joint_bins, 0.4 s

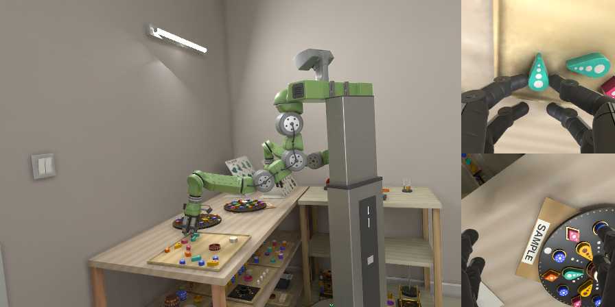R joints -19 -9 70 50 121 147 50, 495 -55 118, 0 0 -100, 0 100 0, 126, tips 18 -74 147, 18 74 147, -18 74 147, -18 -74 147. L joints 55 -4 52 54 38 -108 -70, 377 598 28, 17 14 -97, -65 76 0, 21, tips 18 18 147, 18 -18 147, -18 -18 146, -18 18 146. Torso joints 697. Base. Camera -940 1307 497, 80 -60 -7, -60 -80 -7

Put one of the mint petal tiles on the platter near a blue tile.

128 128 128 128 128 128 128 255 128 128 128 128 128 128 128 128 128 128 128 128 128 127 133 128 131 122 132 4 128 114 121 128 146 118 128 145 119 128 111 119 128 128 128 128
